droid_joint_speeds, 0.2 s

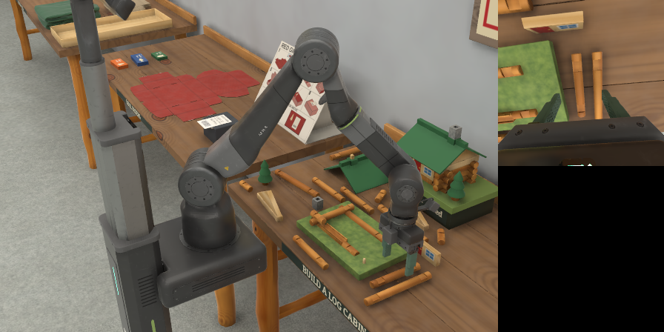R joints 36 47 89 0 44 -36, 420 -347 59, 0 0 -100, -1 -100 0, 76. Torso joints 488. Base. Camera -432 -1228 1036, 39 77 -50, 88 -47 -4

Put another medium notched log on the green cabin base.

[0.00, 0.00, 0.00, 0.00, 0.01, 0.01, 0.67, 0.000, 0.000, 0.000, 0.00]
